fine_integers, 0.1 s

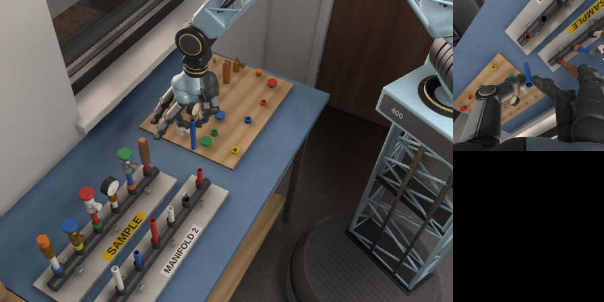R 554 -407 239, 6 -3 -100, 94 -35 7, 8, tips 0 -16 175, 30 101 174, 0 15 177, -30 99 175. Base. Camera 1024 362 1154, -40 -52 -75, -81 59 2
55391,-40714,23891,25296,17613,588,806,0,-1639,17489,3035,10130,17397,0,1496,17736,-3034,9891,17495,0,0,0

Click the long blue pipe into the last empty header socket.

58913,-36735,24099,25301,17637,624,0,0,1053,16092,3034,10093,17417,0,-2715,15190,-3034,9853,17514,2,-1,-1
